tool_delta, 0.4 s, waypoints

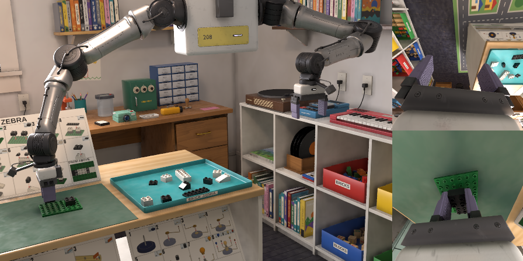R -504 545 1420, 0 100 0, -43 0 90, 30. L 380 340 1584, 0 100 0, -95 0 -31, 94. Base. Camera 1379, -1 24 97, 100 4 0

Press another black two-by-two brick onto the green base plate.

R499501519500500499470 L500500500 B500500500
